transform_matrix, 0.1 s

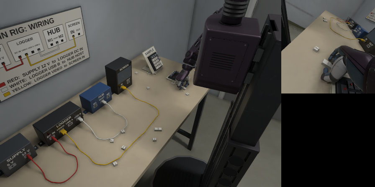R 193 -308 0, -21 12 -97, 51 86 -1, 16, tips 14 20 91, 14 59 92, 6 36 62, -8 34 56, -18 33 50. Base. Camera 74 677 730, 29 -72 -63, -92 -38 0
matrix: -0.835 0.508 -0.210 0.193 0.495 0.861 0.118 -0.308 0.241 -0.006 -0.970 0.000; gripper: 0.016; thumb: 0.014 0.020 0.091; index: 0.014 0.059 0.092; middle: 0.006 0.036 0.062; ring: -0.008 0.034 0.056; little: -0.018 0.033 0.050
base: 0.000 0.000 0.000

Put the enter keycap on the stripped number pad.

matrix: -0.835 0.508 -0.210 0.193 0.495 0.861 0.118 -0.308 0.241 -0.006 -0.971 0.000; gripper: 0.009; thumb: 0.015 0.025 0.090; index: 0.015 0.054 0.092
